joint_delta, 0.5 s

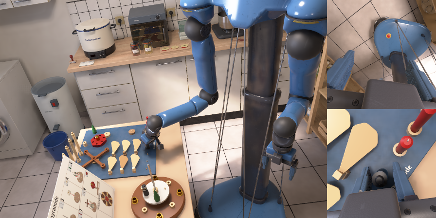R joints 19 -12 106 -27 -87 75, 338 -410 31, -3 -47 -88, -100 7 0, 40. L joints 8 -34 143 0 -109 -8, 220 235 127, 0 0 -100, 0 -100 0, 94. Torso joints 781. Base. Camera 1005 470 1008, -56 -60 -57, -65 75 -14

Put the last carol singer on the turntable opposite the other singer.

R502499499500503499462 B500500500
